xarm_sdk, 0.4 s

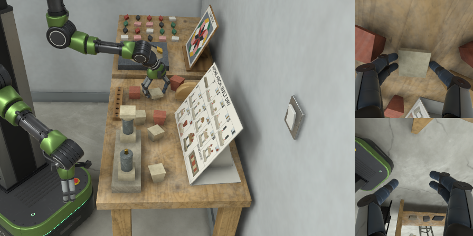R 517 -174 735, 0 -10 -99, 84 -54 6, 65, tips 0 -42 145, 12 40 146, -12 40 146. L 427 452 791, 0 0 -100, 51 86 0, 65, tips 0 41 145, 12 -40 147, -12 -40 147. Base. Camera 1279 -694 1772, -42 66 -62, 82 57 7
right.set_servo_cartesian([517.1, -174.2, 734.6, 176.7, 5.1, 57.2])
right.set_gripper_position(436)
right.move_thumb(0.0, -41.5, 145.2)
right.move_index(11.5, 40.3, 146.3)
right.move_middle(-11.5, 40.3, 146.3)
left.set_servo_cartesian([426.5, 451.9, 790.6, -179.8, -0.1, 149.0])
left.set_gripper_position(436)
left.move_thumb(0.0, 41.4, 145.0)
left.move_index(11.5, -40.5, 146.8)
left.move_middle(-11.5, -40.5, 146.9)
base.move(0.0, 0.0, 0.0)

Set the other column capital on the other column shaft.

right.set_servo_cartesian([517.0, -174.1, 734.7, 176.7, 5.0, 57.2])
right.set_gripper_position(438)
right.move_thumb(0.0, -41.8, 145.2)
right.move_index(11.5, 40.6, 146.3)
right.move_middle(-11.5, 40.6, 146.3)
left.set_servo_cartesian([426.4, 451.9, 789.4, -179.8, -0.1, 149.1])
left.set_gripper_position(369)
left.move_thumb(0.0, 36.1, 145.2)
left.move_index(11.5, -35.6, 146.6)
left.move_middle(-11.5, -36.5, 146.9)
base.move(-0.1, 0.0, 0.0)
